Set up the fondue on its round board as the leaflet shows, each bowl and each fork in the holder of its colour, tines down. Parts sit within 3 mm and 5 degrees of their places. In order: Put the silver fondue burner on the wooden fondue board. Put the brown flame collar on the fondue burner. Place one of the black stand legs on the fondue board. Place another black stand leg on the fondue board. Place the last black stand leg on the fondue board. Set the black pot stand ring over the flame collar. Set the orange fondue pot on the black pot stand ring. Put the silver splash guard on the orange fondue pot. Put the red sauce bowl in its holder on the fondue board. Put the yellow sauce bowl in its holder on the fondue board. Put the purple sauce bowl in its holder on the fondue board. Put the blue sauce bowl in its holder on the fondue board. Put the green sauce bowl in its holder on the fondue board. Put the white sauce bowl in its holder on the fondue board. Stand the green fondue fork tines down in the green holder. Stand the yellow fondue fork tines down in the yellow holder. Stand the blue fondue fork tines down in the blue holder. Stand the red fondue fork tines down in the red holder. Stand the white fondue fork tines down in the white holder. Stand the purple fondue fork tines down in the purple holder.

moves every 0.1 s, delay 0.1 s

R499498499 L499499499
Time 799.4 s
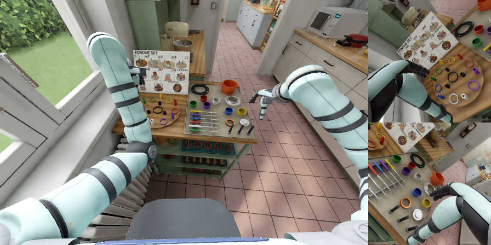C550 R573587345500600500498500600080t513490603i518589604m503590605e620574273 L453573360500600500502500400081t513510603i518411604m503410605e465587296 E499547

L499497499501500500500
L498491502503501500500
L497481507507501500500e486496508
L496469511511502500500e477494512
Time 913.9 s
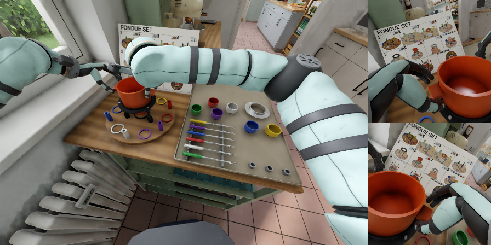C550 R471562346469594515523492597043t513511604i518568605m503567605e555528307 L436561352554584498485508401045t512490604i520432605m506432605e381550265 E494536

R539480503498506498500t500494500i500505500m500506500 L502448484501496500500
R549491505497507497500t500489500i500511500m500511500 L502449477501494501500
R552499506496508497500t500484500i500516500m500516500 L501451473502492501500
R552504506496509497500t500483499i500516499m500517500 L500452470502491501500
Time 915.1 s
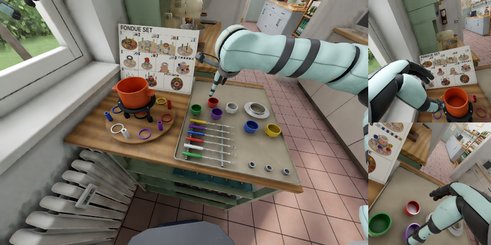C550 R537567354487599510555499584080t513490603i518588605m503589605e597526295 L435501313546584528526517405045t512490604i520433605m506432605e375516243 E494536

R550513506497508497500 L501461461503489502500
R549514505497508497500 L501463462502490501500
R549515505497508496500 L501469468501491501500
R549516506497508496500 L501478478501494501500
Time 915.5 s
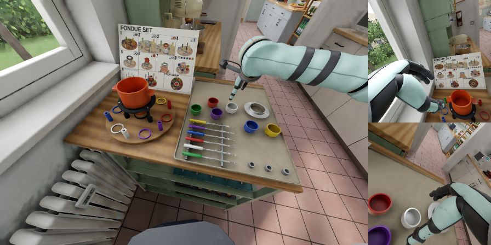C550 R559574357493600506565500576080t513490603i518588605m503589605e606529289 L435486297539583538540522411045t512490604i520433605m506432605e378507240 E494536

R548517506497508497500 L501487487501497501500
R548518506497508497500
R545520505497507496500 L500498498
R540522505498506497500
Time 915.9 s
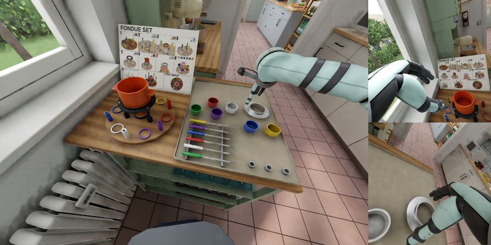C550 R581583360498600501573501568080t513490603i518588605m503589605e611533284 L435483294538583540543523413045t512490604i520433605m506432605e379505239 E494536

R531522503499505498500
R519518501500503498500
R509511500
R502503499
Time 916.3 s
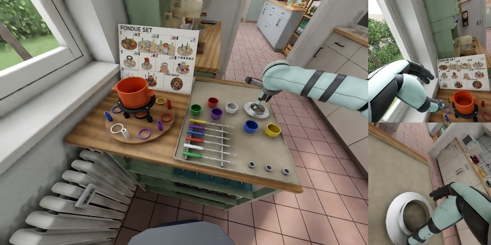C550 R590592362500600500576500564080t513490603i518588605m503589605e613536283 L435483294538584540543523412045t512490604i520433605m506432605e379505239 E494536

hold
hold
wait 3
R498499500
L499499498
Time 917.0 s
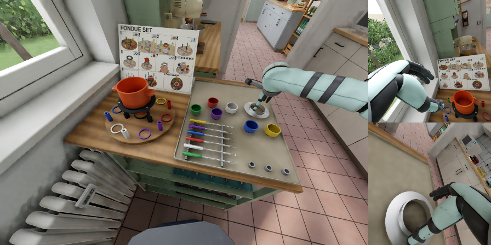C550 R590592361500600500576499564080t513490603i518588605m503589605e613537284 L435483294538584540543523412045t512490604i520433605m506432605e379505239 E494536

hold
hold
hold
R500504498499501500500
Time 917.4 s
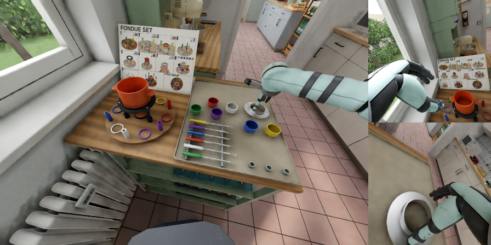C550 R590592362500600500576499565080t513490603i518588605m503589605e613537284 L435483294538584540543523412045t512490604i520433605m506432605e379505239 E494536

R499510497t500506501i500497501m500497500
R499510498t500508501i500495501m500494500
R500507499t500508501
R500503499t500505500i500496500m500494500
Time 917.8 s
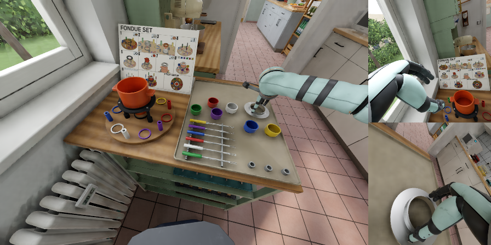C550 R590597361500600499577500564074t513497605i518584606m503584605e613538284 L435483294538584540543523412045t512490604i520433605m506432605e379505239 E494536

Rt500501500i500496500m500494500
Rt500499500i500496500m500495500
Ri500501500m500495500
Rt500509501i500498500m500499500
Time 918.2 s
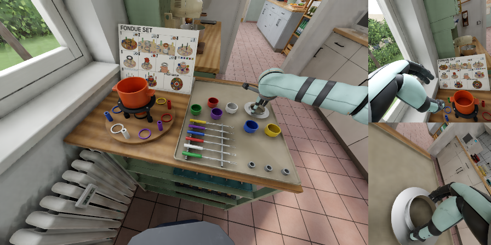C550 R590597361500600499577500564071t513496604i518581606m503579605e613539284 L435483294538584540543523412045t512490604i520433605m506432605e379505239 E494536

Rt500519501i500492501m500498500
Rt500525500i500487501m500496500
Rt500521500m500493500
Ri500487501
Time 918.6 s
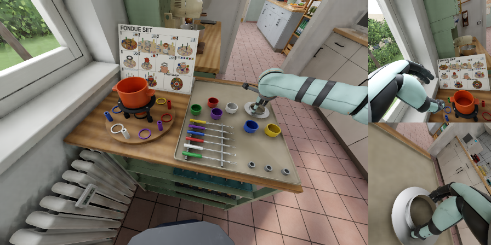C550 R590597361500600499577500564067t513501605i518581605m503580605e613539284 L435483294538584540543523412045t512490604i520433605m506432605e379505239 E494536

R499497498t501520500m501492500
R497489498i499487501
R493480499500498500500
R480473498500494500500
R466469496500491500500
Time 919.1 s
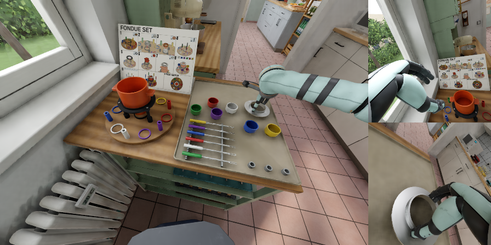C550 R587592361500600499575500566067t513501605i518581605m504580605e612536284 L435483294538584540543523412045t512490604i520433605m506432605e379505239 E494536

R457470495500488500500
R453473495500487501500
R452475495500487501500
R451477495500487500500
